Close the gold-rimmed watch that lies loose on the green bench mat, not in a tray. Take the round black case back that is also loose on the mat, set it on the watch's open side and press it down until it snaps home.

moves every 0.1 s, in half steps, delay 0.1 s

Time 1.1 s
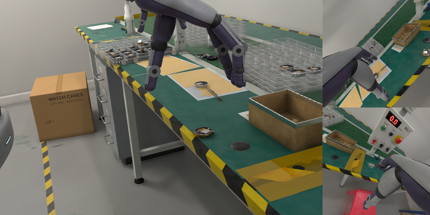C522 R506541387499600500600501506106t516488636i528615637m505616638r482616634 L495546533500600500400500494106t517512636i528385637m505384638r482384634

hold
Rm500498500
Rm500480500r501490502
Rm500458495r504459498
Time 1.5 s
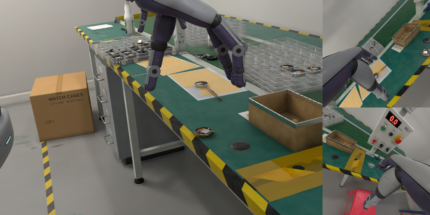C522 R506541387499600500600501506106t516488636i528615637m506614638r482615634 L495546533500600500400500494106t517512636i528385637m505384638r482384634

Rm500437476r506432479
Rm500443461r505433459
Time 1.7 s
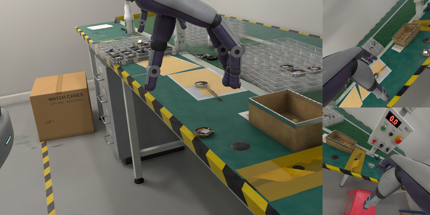C522 R506541387499600500600501506095t516488636i528615637m505583636r485587635 L495546533500600500400500494106t517512636i528385637m505384638r482384634

Rm500466468r503461465
Rr501484475
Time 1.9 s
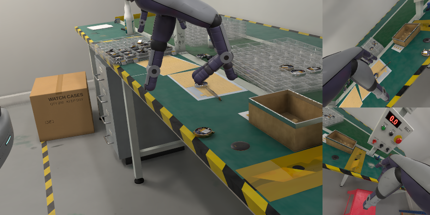C522 R506541387499600500600501506078t516488636i528615637m506549616r488547615 L495546533500600500400500494106t517512636i528385637m506384638r482384634

Rm500497495r500495488
Ri500499500r500498493
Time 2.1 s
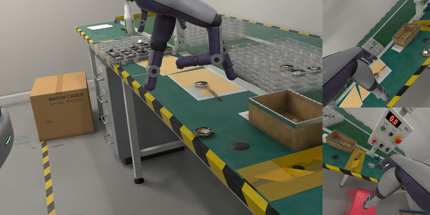C522 R506541387499600500600501506072t517488636i528615637m505537600r489533595 L495546533500600500400500494106t517512636i528385637m505384638r482384634

R507508516t500506501i499494501r500499497
R517518538t500511501i499489501
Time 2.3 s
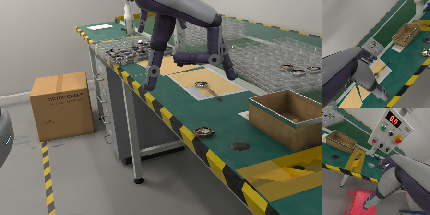C522 R506541387499600500600501506071t517488636i528614637m506536599r489531589 L495546533500600500400500494106t517512636i528385637m506384638r482384634

R528532562t500513501i499487501
R535542577t500512500i499489500
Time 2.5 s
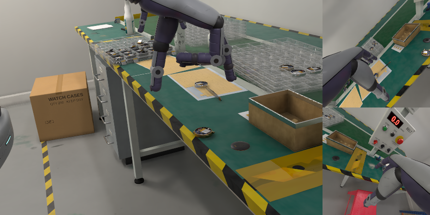C522 R507543391499600500600501506062t517494637i528608638m505536599r489531588 L495546533500600500400500494106t517512636i528385637m505384638r482384634

R540548588500498500500t500510498i499490497
R540548585t500510492i499490491
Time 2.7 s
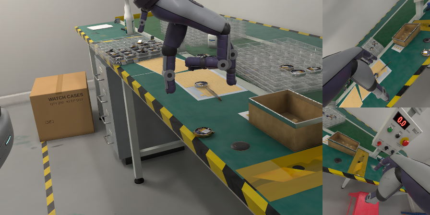C522 R511547399499600500600501506050t517502637i527600639m505536599r489531588 L495546533500600500400500494106t517512636i528385637m506384638r482384634

R540552588t500512483i499488481
R539552587t501512489i499491492m500500499r500500499
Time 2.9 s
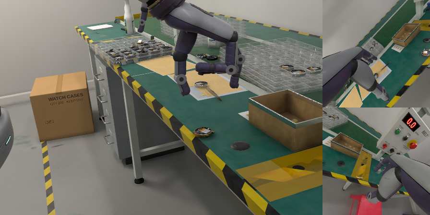C522 R516552408498600500600502506039t517509634i526593635m506536599r489531588 L495546533500600500400500494106t517512636i528385637m506384638r482384634

R538554584501498498500t501512498i499486496m500499496r500499496
R540558585t500500496i500499493m500501500r500500501
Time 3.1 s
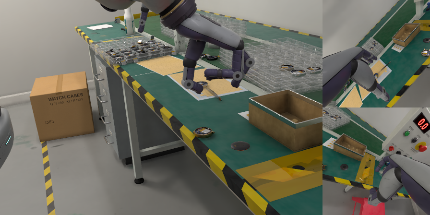C522 R520558417498600500600502506027t517518623i526585624m505536599r489531588 L495546533500600500400500494106t517512636i528385637m506384638r482384634

R538560579t500502497i500497497m500500499r500500499
R537564578t500511495i499489496m500498496r500499496
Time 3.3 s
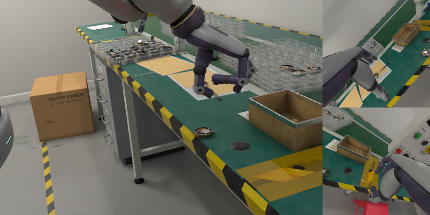C522 R524564427499600500600501507019t518523624i525579623m505536597r489530586 L495546533500600500400500494106t517512636i528385637m506384638r482384634

R534568572t499498497i500502498m500500501r500500501
R534574572t500501500i500498497m500499500r500500499
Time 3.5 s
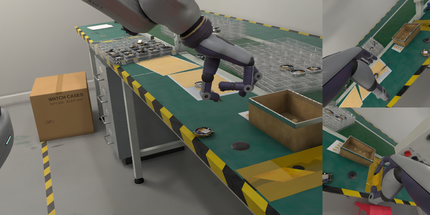C522 R528571435499600500600501507015t517525621i525577621m506536596r489530586 L495546533500600500400500494106t517512636i528385637m505384638r482384634

R528572562t500497495i501504494m500501504r500501503
R523570547499498497500t500495498i501505498m500501502r500501502
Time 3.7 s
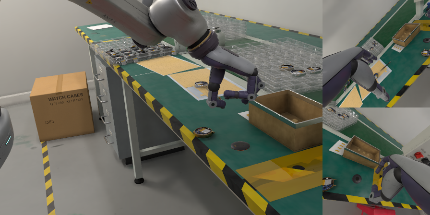C522 R532581445499600500600501507016t517524620i525578618m505535596r489530586 L495546533500600500400500494106t517512636i528385637m505384638r482384634

R517556529i501507499
R510540518
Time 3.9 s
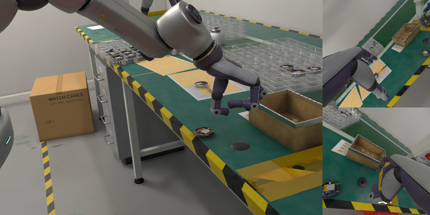C522 R534587448499600499600501508018t517523617i526579616m506536598r489530587 L495546533500600500400500494106t517512636i528385637m505384638r482384634

R505522508t500499500
hold
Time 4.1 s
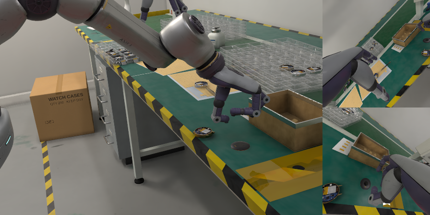C522 R535591450499600499600501508024t517519617i526584616m505536598r489531588 L495546533500600500400500494106t517512636i528385637m505384638r482384634

hold
hold
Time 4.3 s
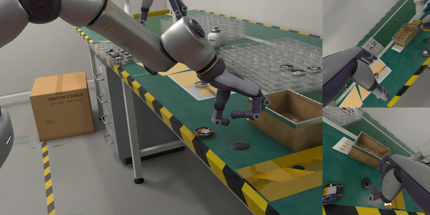C522 R536593450500600499600500508024t517519617i526584616m505536599r489531588 L495546533500600500400500494106t517512636i528385637m505384638r482384634

R500514500
R500530500
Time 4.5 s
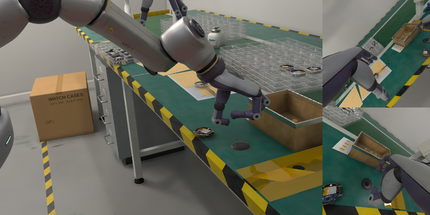C522 R536593450500600499600500508024t517519617i526584616m506536598r489531588 L495546533500600500400500494106t517512636i528385637m506384638r482384634

R497544501
R498548499
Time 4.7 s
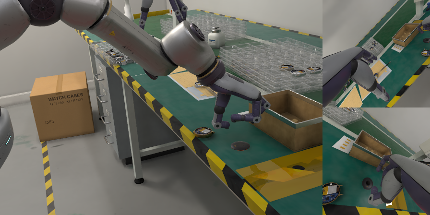C522 R536596450500600499600500508024t517519617i526584616m505536598r489531588 L495546533500600500400500494106t517512636i528385637m506384638r482384634

R498544499
R500532500
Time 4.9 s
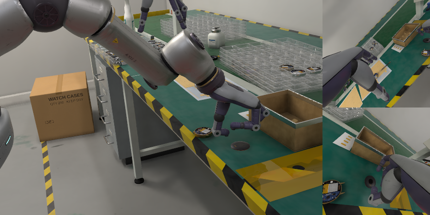C522 R535601450500600499600500508024t517519617i526584616m505536598r489531588 L495546533500600500400500494106t517512636i528385637m505384638r482384634

R500526500
R501522498
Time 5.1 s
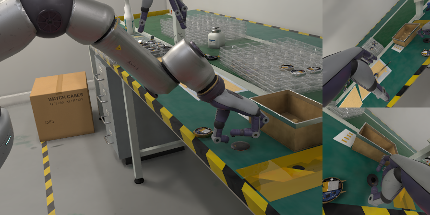C522 R535605451500600499600500508024t517519617i526584616m505536598r489531588 L495546533500600500400500494106t517512636i528385637m506384638r482384634

R500516500
R502512501
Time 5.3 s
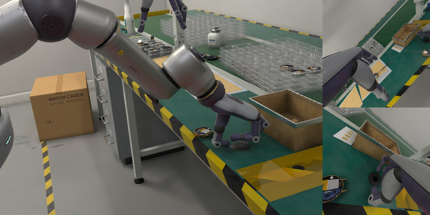C522 R535608450500600499600500508024t517519617i526584616m505536598r489531588 L495546533500600500400500494106t517512636i528385637m506384638r482384634

hold
hold
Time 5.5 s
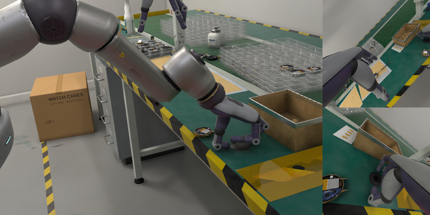C522 R535608450500600499600500508025t517519617i526584616m506536598r489531588 L495546533500600500400500494106t517512636i528385637m506384638r482384634

Rt500503499i500497498
Rt500505498i499495498
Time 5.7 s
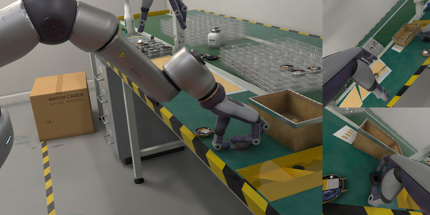C522 R535608450500600500600500508024t517519617i526584616m506536598r489531588 L495546533500600500400500494106t517512636i528385637m506384638r482384634

R500504500
Rt500504498i499496499
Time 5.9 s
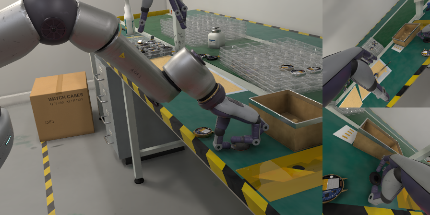C522 R535608450500600499600500508019t517523616i526580615m506536598r489531588 L495546533500600500400500494106t517512636i528385637m505384638r482384634

Rt500504498i499495500
Rt500504498i499495500
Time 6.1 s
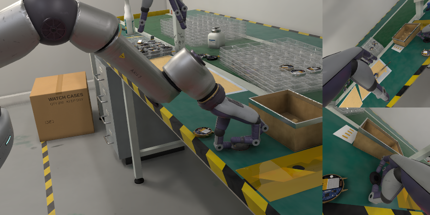C522 R535609450500600499600500508016t517525615i526578614m505536598r489531588 L495546533500600500400500494106t517512636i528385637m505384638r482384634

Rt500501500i500499500
Rt500503500i500497498m500499497r500499498
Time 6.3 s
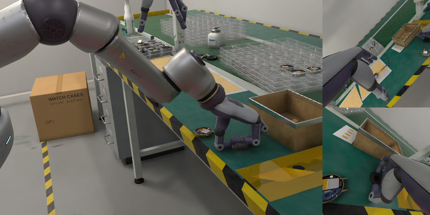C522 R535608450500600500600500508015t517526614i526578615m505536598r489531588 L495546533500600500400500494106t517512636i528385637m506384638r482384634

Ri500496497m500498495r500498495
Rt501504499m500498495
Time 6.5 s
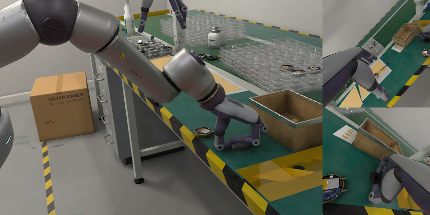C522 R535609450500600500600500508015t517525615i526578614m505536597r489530587 L495546533500600500400500494106t517512636i528385637m505384638r482384634

Ri500496498m500498495r500499495
Rm500498495r500499495
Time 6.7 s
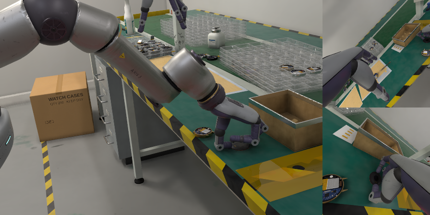C522 R535609450500600500600500508014t517525615i526578614m505535593r489529583 L495546533500600500400500494106t517512636i528385637m506384638r482384634

Rm500498495r500499495
R500500500t500504499m500498495r500499495
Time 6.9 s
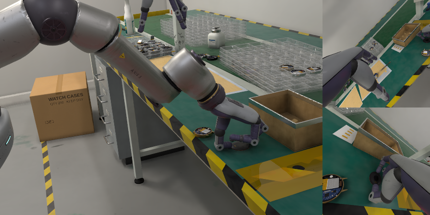C522 R535609450500600500600500508014t517525615i526578614m506533590r489528580 L495546533500600500400500494106t517512636i528385637m506384638r482384634

R500492500m500499495r500499495
R500482500
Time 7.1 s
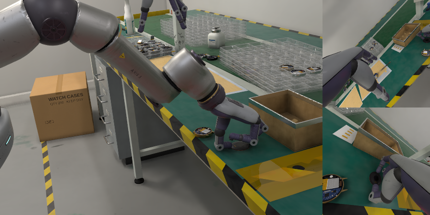C522 R535609450500600500600500508013t517525615i526578614m505532587r489528577 L495546533500600500400500494106t517512636i528385637m505384638r482384634

R498470503m500500496r500500497
R490464508500498500500
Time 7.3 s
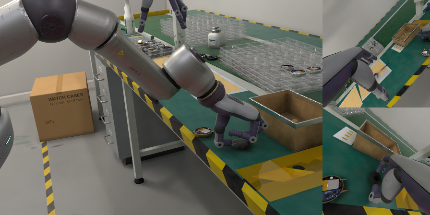C522 R535606451500600500600500508013t517525615i526578614m506532585r489527575 L495546533500600500400500494106t517512636i528385637m506384638r482384634

R478460521500496500500r500501498
R463460534500496500500
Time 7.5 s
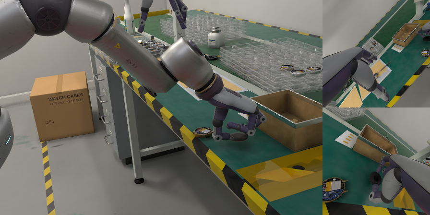C522 R533601453500600500600500509013t517525615i526578614m506532582r489528573 L495546533500600500400500494106t517512636i528385637m505384638r482384634

R448470550500496500500
R440480557
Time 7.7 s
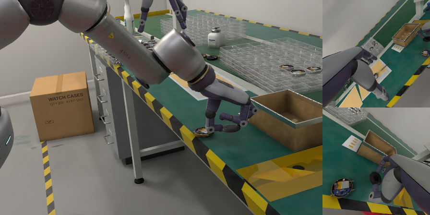C522 R529598456500600500599500510013t517525615i526578614m506532582r489528572 L495546533500600500400500494106t517512636i528385637m505384638r482384634

R442492556502496501500
R451500545
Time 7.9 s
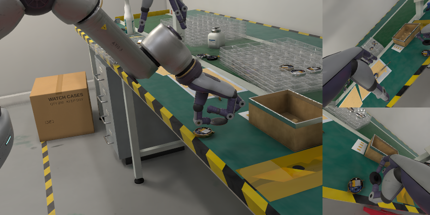C522 R523596463501600500599499511013t517525615i526578614m506532582r489528572 L495546533500600500400500494106t517512636i528385637m506384638r482384634

R462506535499496502500
R473506526
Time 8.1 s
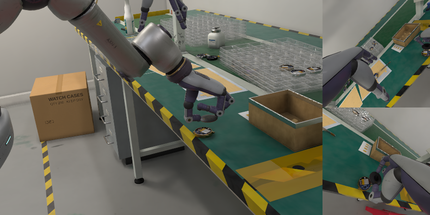C522 R518596467500600500599500513013t517525615i526578614m505532582r489528572 L495546533500600500400500494106t517512636i528385637m506384638r482384634

R487504513
R495502504
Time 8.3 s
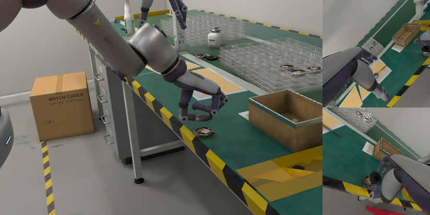C522 R516597470500600500599500514013t517525615i526578614m506532582r489528572 L495546533500600500400500494106t517512636i528385637m506384638r482384634

R500500500502500501500
hold
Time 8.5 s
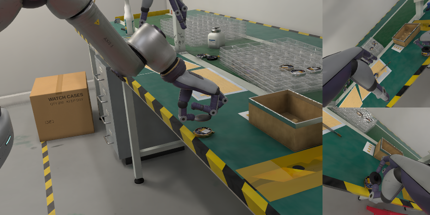C522 R515597470500600500599500514013t517525615i526578614m506532582r489528572 L495546533500600500400500494106t517512636i528385637m505384638r482384634

hold
R501516498
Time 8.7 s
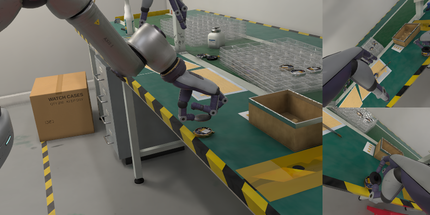C522 R515597470500600500599500514013t517525615i526578614m506532582r489528572 L495546533500600500400500494106t517512636i528385637m505384638r482384634

R499530497
R498532499
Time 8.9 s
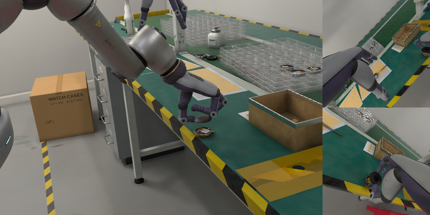C522 R516599470500600500599500513013t517525615i526578614m505532582r489528572 L495546533500600500400500494106t517512636i528385637m506384638r482384634

R498526499
R500520500
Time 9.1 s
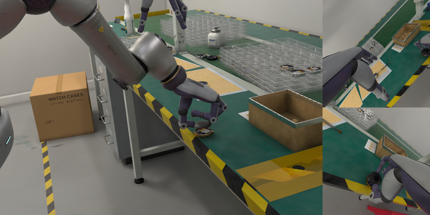C522 R515602470500600500599500514013t517525615i526578614m505532582r489528572 L495546533500600500400500494106t517512636i528385637m505384638r482384634

R500518500
R500514500
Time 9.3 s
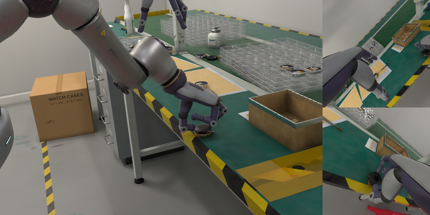C522 R515604470500600500599500513013t517525615i526578614m506532582r489528572 L495546533500600500400500494106t517512636i528385637m505384638r482384634

R501510498
hold
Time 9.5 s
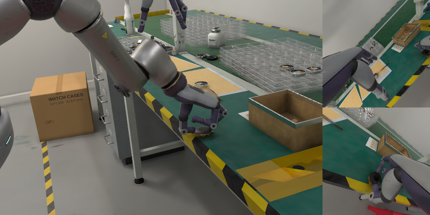C522 R515606470500600500599500514013t517525615i526578614m506532582r489528572 L495546533500600500400500494106t517512636i528385637m506384638r482384634

hold
R500502500t500502500i500498500
R500500500t500501500i500500501
